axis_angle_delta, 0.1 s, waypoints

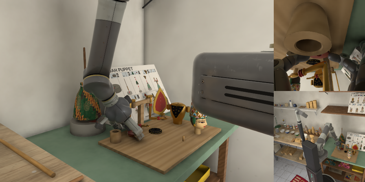R 623 -34 22, 5 -56 -83, 100 -1 7, 42, tips 0 -34 158, 30 107 170, 0 31 160, -30 100 174. Base. Camera -54 386 347, 83 -53 -19, -54 -84 0

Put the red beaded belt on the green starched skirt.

position: -0.1 0.6 0.2; rotation: -0.24 0.70 0.68 0.5; gripper: 2.7; thumb: 0.0 0.3 -0.1; index: 0.0 -0.7 0.4; middle: 0.0 -0.5 -0.2; ring: 0.0 0.0 0.0
base: 0.0 0.0 0.0
